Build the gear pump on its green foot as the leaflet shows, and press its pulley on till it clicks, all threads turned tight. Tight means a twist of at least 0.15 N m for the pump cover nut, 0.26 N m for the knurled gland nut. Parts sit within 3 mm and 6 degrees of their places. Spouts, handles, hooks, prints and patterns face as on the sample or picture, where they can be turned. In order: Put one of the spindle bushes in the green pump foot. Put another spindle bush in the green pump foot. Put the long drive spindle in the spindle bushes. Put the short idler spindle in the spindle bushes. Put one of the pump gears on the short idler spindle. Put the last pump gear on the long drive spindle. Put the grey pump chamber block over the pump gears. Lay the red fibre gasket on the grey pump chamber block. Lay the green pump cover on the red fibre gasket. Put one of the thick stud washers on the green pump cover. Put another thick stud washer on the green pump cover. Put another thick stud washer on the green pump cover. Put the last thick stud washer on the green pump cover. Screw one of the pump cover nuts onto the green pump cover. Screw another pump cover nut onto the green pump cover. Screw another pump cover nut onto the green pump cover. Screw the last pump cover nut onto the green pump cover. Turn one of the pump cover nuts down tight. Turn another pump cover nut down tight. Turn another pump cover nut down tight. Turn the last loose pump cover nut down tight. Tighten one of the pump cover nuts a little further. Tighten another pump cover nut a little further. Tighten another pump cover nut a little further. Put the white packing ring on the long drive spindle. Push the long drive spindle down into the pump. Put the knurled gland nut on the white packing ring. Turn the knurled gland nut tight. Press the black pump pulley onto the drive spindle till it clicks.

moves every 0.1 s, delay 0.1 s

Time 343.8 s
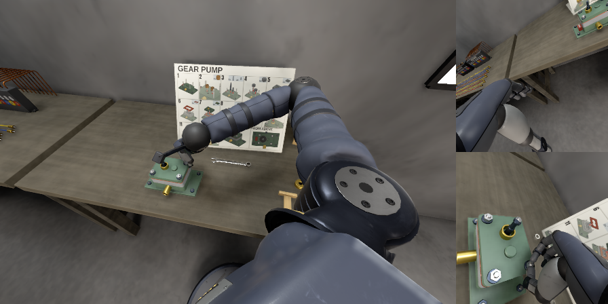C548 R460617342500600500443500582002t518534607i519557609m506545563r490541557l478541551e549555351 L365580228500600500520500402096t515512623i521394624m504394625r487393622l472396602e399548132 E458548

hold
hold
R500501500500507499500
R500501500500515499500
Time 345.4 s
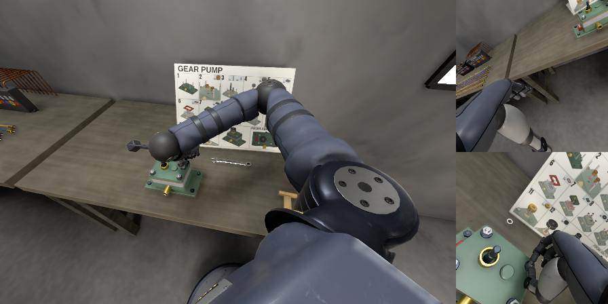C548 R460617341501600500511500599002t517534607i520557609m506545563r490542556l478542551e528557352 L365580228500600500520500402096t515512623i521394624m504394625r487393622l472396602e399548132 E458548

Rt499498500i498502500
Rt499497501i497503500
Rt500495501i499504500
Rt500495500i499506500m500499503r500499502l500499501
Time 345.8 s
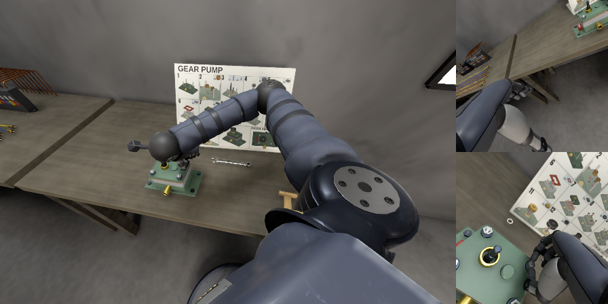C548 R460617341501600500511500599006t516531607i518560609m506545563r490542556l478542551e529557352 L366580228500600500520500402096t515512623i521394624m504394625r487393622l472396602e399548132 E458548

Rt501496499i499505499m500499506r501497503l501498505
Rt501500499i499502499m500500506r500499506l500499503
Rt501502500m500500506r500500504l501499505
Rm500500505r500499503l501499504
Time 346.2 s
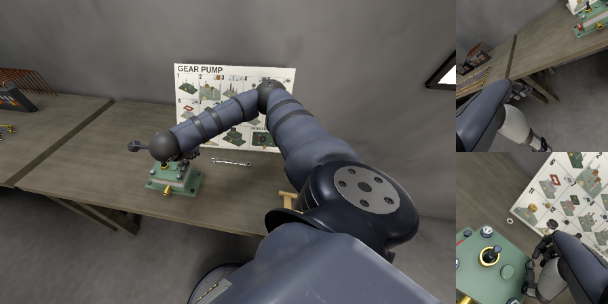C548 R460617341501600500511500599010t517529607i518564608m506544571r490540562l478540556e528557352 L365580228500600500520500402096t515512623i521394624m504394625r487393622l472396602e399548132 E458548

Rm500500504r500500502
Rr500500502l500499502
Rr500500502
R500500500500495500500m500500501r500500502l500500501
R500500500500486500500
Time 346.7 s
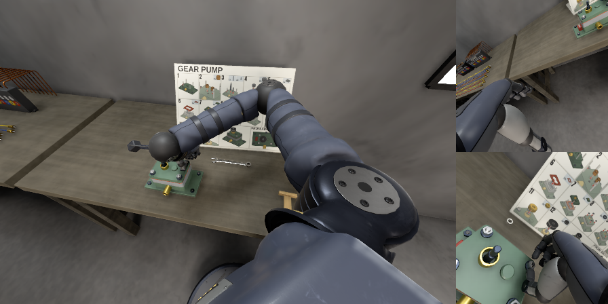C548 R460617341500600500510500599009t517530607i517565608m506544574r490540564l478539559e529557352 L365580228500600500520500402096t515512623i521394624m504394625r487393622l472396602e399548132 E458548

R500500500500477500500r500501501
R500500501500469501500e531491502
R500500501500464501500
R500499501500462500500
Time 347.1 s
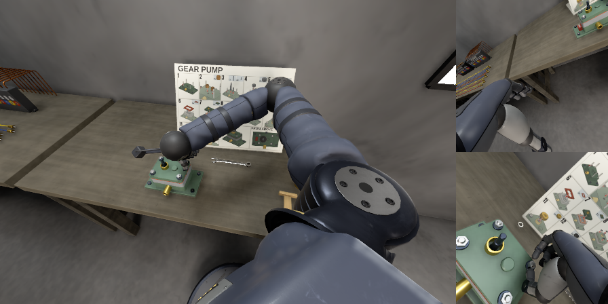C548 R460617342500600500466500594009t517530607i518565608m506544574r490540566l478539559e541554352 L365580228500600500520500402096t515512623i521394624m504394625r487393622l472396602e399548132 E458548

R499500500500462500500
R499500500499463500500e534493496
R499500501499466501500
R499499501500472501500
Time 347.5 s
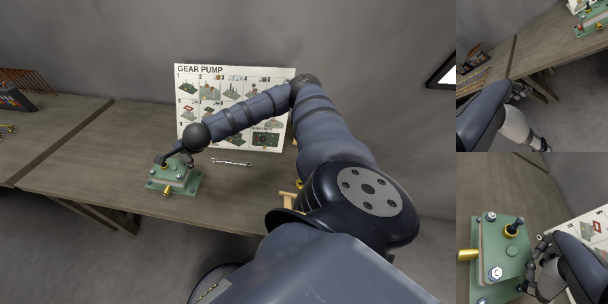C548 R460618342501600500426501567009t517530607i517565608m506544574r490540566l479539559e554552350 L365580228500600500520500402096t515512623i521394624m504394625r487393622l472396602e399548132 E458548

R500500500500481501500
hold
hold
R500500500
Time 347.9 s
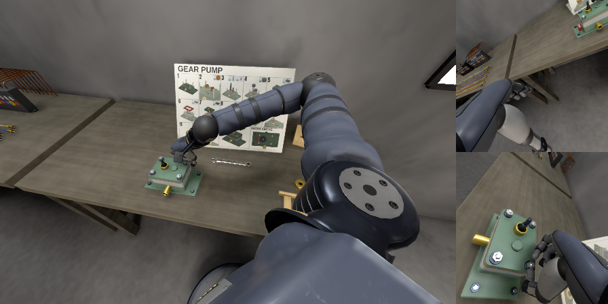C548 R459618342500600500413500548009t517530607i517565608m506544574r490540566l479539559e558552350 L365580228500600500520500402096t515512623i521394624m504394625r487393622l472396602e399548132 E458548

hold
Rt500505500i500495500
hold
Ri500495500
Rt501498499i501495500
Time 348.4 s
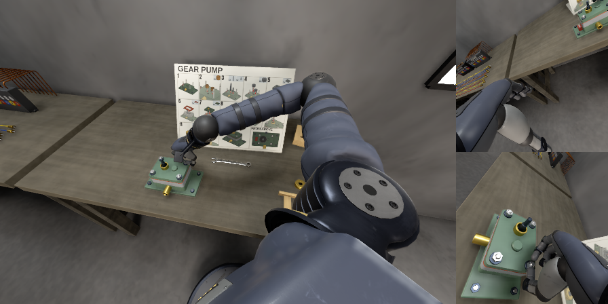C548 R459618342500600500413500549003t517533607i518559608m506544574r490540566l479539559e558552350 L365580228500600500520500402096t515512623i521394624m504394625r487393622l472396602e399548132 E458548

Ri501495500
Rt501502498i501496498
Rt501513494i502488492m500500497r500500498l500500498
Rt502521488i504482486r500500497l501500497
